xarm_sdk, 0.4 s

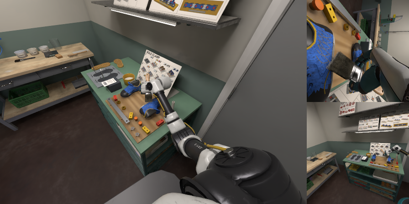R 632 -326 133, 55 -36 -75, 50 86 -5, 45, tips 15 14 124, 24 74 126, 6 74 125, -10 43 56, -22 42 51. Base. Head -30 45. Camera 66 -45 670, 61 -35 -71, -50 -87 0
arm.set_servo_cartesian([632.1, -326.4, 133.3, -176.1, 41.1, 152.4])
arm.set_gripper_position(397)
arm.move_thumb(15.2, 14.1, 124.4)
arm.move_index(24.0, 73.7, 125.7)
arm.move_middle(6.3, 74.3, 125.2)
arm.move_ring(-10.1, 43.1, 55.8)
arm.move_little(-22.0, 42.0, 51.0)
base.move(0.0, 0.0, 0.0)
head.move(-30.0, 44.9)

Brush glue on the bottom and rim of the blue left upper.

arm.set_servo_cartesian([635.8, -380.0, 134.9, -176.2, 41.3, 152.4])
arm.set_gripper_position(268)
arm.move_thumb(17.0, 45.8, 116.4)
arm.move_index(22.8, 58.2, 122.5)
arm.move_middle(5.8, 58.3, 119.3)
arm.move_ring(-10.4, 42.4, 56.0)
arm.move_little(-21.5, 41.6, 51.0)
head.move(-29.9, 44.9)
